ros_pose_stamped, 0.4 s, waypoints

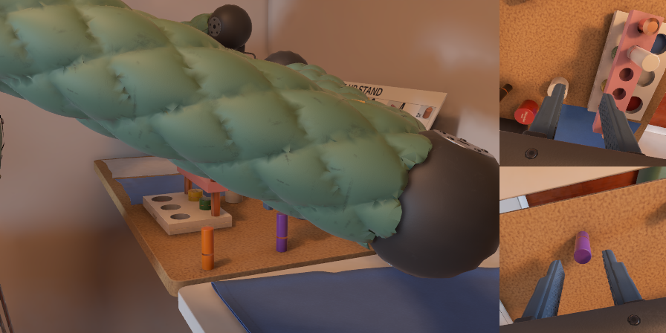R 611 -28 91, 0 0 -100, -100 -2 0, 42. L 611 219 177, 0 0 -100, -100 -2 0, 38. Base. Camera 203 -849 354, 38 90 -22, 92 -39 0
right_pose: {position: {x: 0.6107, y: -0.0280, z: 0.0906}, orientation: {x: 0.714, y: -0.700, z: -0.001, w: 0.000}}
right_gripper: {position: 0.0424}
left_pose: {position: {x: 0.6105, y: 0.2188, z: 0.1772}, orientation: {x: 0.712, y: -0.702, z: 0.000, w: 0.002}}
left_gripper: {position: 0.0380}
base: {forward: 0.0000, left: 0.0000, turn_left: 0.000}

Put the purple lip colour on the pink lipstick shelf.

right_pose: {position: {x: 0.6106, y: -0.0295, z: 0.0694}, orientation: {x: 0.714, y: -0.700, z: -0.002, w: 0.000}}
left_pose: {position: {x: 0.7096, y: 0.2902, z: 0.1680}, orientation: {x: 0.713, y: -0.701, z: 0.000, w: -0.001}}
left_gripper: {position: 0.0410}
base: {forward: 0.0000, left: -0.0001, turn_left: 0.000}
